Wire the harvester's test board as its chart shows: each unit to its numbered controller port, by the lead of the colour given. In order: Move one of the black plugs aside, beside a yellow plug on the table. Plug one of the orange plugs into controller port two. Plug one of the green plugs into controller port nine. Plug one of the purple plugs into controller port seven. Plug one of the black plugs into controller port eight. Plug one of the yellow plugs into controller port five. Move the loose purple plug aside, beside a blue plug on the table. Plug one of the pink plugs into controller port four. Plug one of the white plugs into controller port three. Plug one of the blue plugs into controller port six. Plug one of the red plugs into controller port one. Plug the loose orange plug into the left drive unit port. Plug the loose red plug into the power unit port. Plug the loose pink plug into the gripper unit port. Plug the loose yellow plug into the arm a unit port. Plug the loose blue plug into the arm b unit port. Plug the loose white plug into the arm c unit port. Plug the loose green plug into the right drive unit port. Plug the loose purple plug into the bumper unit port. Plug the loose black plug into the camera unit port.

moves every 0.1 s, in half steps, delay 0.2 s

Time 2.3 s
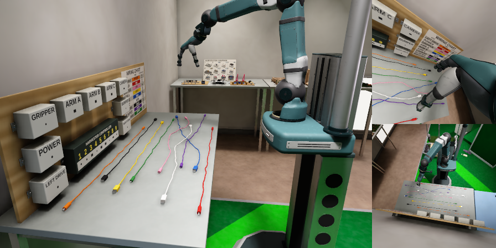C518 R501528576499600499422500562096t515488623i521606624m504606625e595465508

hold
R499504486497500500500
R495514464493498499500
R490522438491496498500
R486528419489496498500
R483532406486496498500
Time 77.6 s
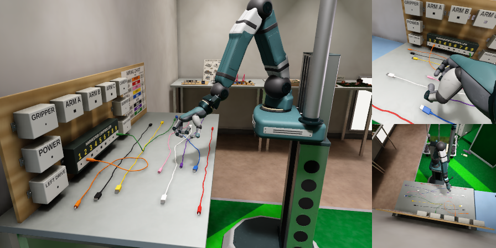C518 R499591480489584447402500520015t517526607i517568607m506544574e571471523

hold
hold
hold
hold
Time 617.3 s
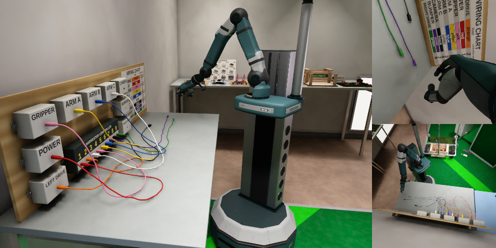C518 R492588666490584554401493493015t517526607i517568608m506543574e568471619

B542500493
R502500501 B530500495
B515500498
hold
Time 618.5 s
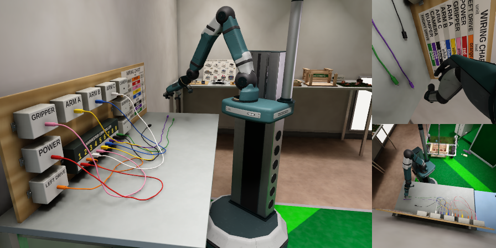C518 R475588650491584554400493495015t517526607i517568608m506543574e549471602

R508578497500500500500
R510584495
R510580495
R508570497
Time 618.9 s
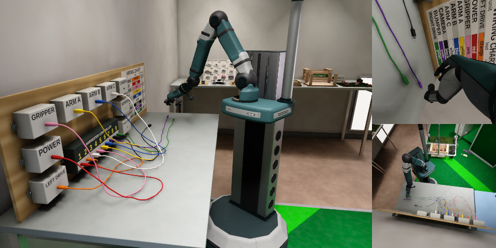C518 R476604650492584554400493496015t517526607i517568608m506543574e536479610

R507552498500500500500
R504528498
R501510498
hold
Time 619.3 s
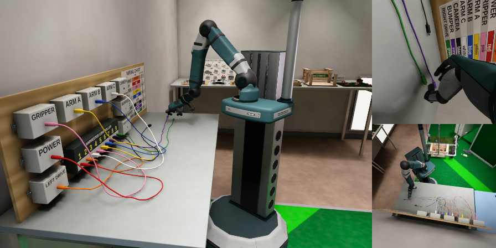C518 R478616649492584554400493496015t517526607i517568608m506543574e528486615

hold
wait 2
R493518505
R487534509
R488534508
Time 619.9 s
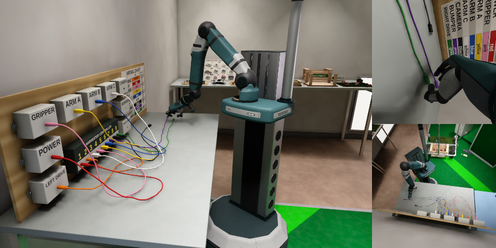C518 R478617649492584554400493496015t517526607i517568608m506543574e527487616

R496524502
hold
R501504498t501500500
Rt502505500i501495500
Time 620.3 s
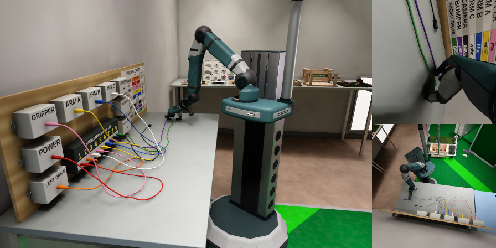C518 R476624650492584554400493496015t516526606i517568608m506543574e522493618

hold
Ri501495500
Ri500495500
Ri500495500
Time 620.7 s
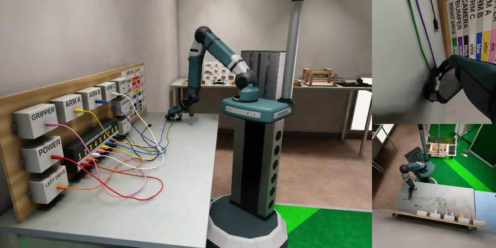C518 R476624650492584554400493496010t516529606i518564608m506543574e522493619

Rt501502501i500495500
Rt501503501i500495500
Rt501504501i501495500
Rt501504500i500495500
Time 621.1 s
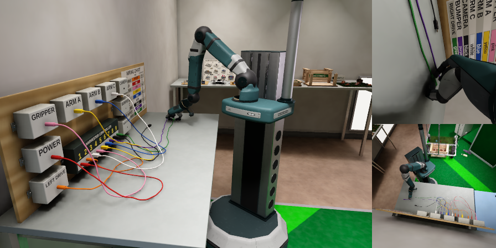C518 R476624650492584554400493496005t516531606i518559608m506543574e522493618

R500504500t501502500i500499500
Rt501501499i500498499
Rt502503498i501496498m500500497
Rt502504498i501495497
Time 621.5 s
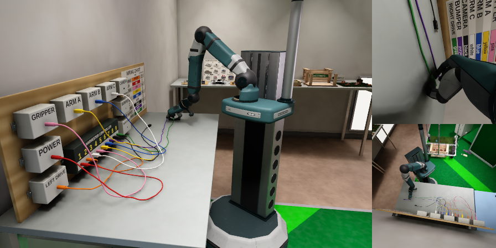C518 R476624650492584554400493496002t516533607i518557608m506543574e522493618

Rm500500497
Rt501505498i501493497m500500497
Rm500500497
hold
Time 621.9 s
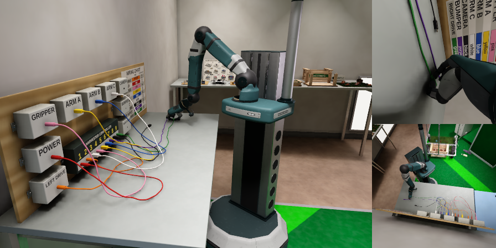C518 R476624650492584554400493496001t517534606i519557608m507544571e522493618

Rm500500497
hold
Rm500500497
hold
Rm500500497
hold
R500502500
R502494501m500501499
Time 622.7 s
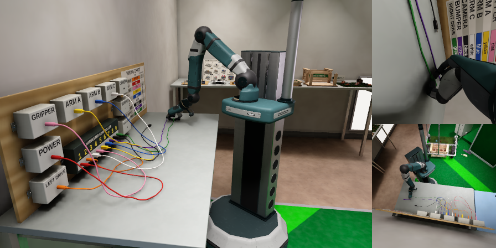C518 R476624650492584554400493496001t517534606i518556608m507544564e522493618

R501480498
R501458496501498498500i501495497
R499440489503494497500t501503498i501496498
R496442468504484490500t501502498i501497498m500500502
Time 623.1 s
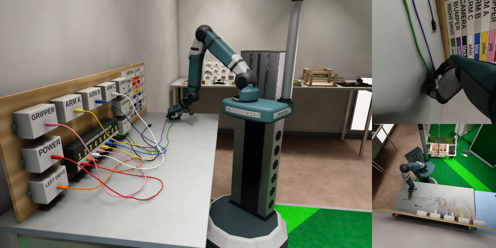C518 R476621650492584554400493495002t517534607i519556608m507544563e523491618

R494452449507476482500m500500503
R491464440509470481500
R493472438509468481500t500503498i500496498
R493478438509468481500i500495498m500500499
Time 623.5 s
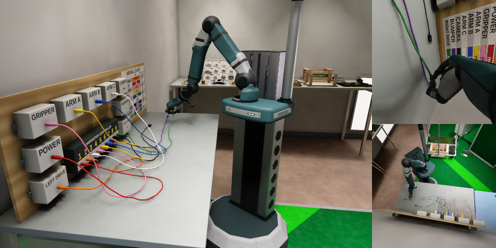C518 R475609642492582557402502482002t518534607i519556608m507544565e532481609

R493478438509468484500t500504498
R493478438509468484500t500505497i501494497m500500498
R493478438509468484500
R493478438509468484500
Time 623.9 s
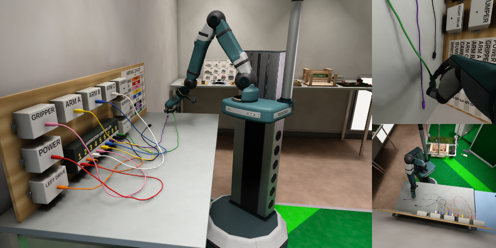C518 R474604630488579560410517460002t517534607i518556608m507544565e537476601

R493478438509468484500m500501499
R491478440507468485500
R493480441509468487500
R493480441509466487500
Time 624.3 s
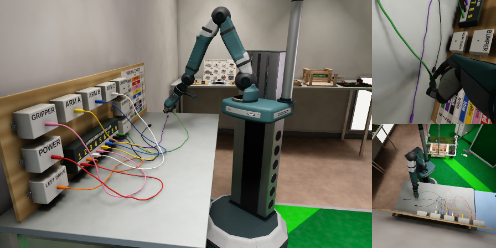C518 R472599616482576562427532439002t517534607i518556608m507545563e543471593

R494478439509466487500t500504497
R494478439509466487500t500505497
R493480441509466487500
R491480440509466487500
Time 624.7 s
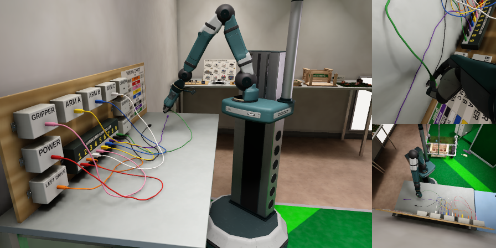C518 R470594604473574562448543426002t517534607i518556608m507545563e548469588

R489484440508466488500
R474498435508468491500
R454518431507470492500
R436536434504474495500
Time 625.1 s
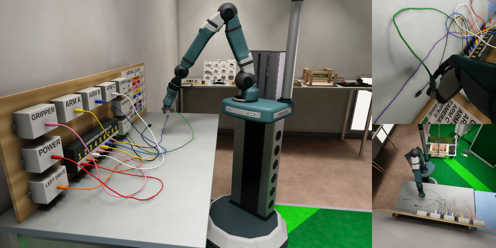C518 R468591593465572560469552420002t517534607i518556608m507545563e549469585

R427548437504480498500
R424552442503484500500
R418552448502486501500
R414548462502490501500
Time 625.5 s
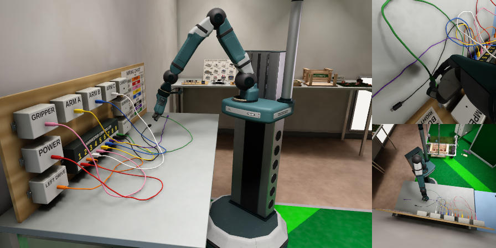C518 R454599580458571556486555418002t517534607i518556608m507545563e535475581

R412544477502492501500
R421536490502496501500
R439526497502498501500
R466514500
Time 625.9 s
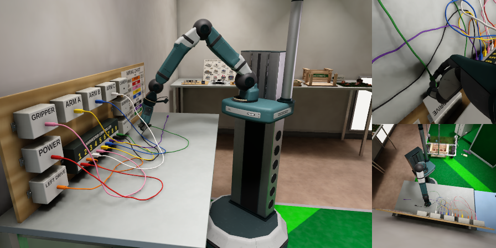C518 R435609573454571554492557418002t517534607i518556608m507545563e519487577

R489504501
Rt500504498
Rt500502498i501496498
Rm500499502
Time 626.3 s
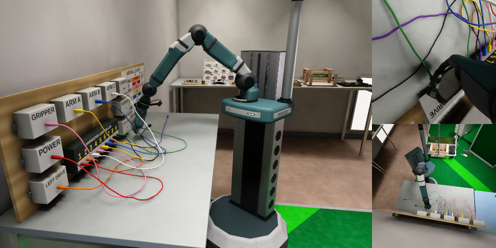C518 R429611573453570554492557418002t517534607i518556608m507545563e513493576

R494500500500504497500t500505497i501493496
R490498502497508495500t501508496i502491495m500499501
R487498502498508493500m500500499
R487496502498508493500t501509496i502490495
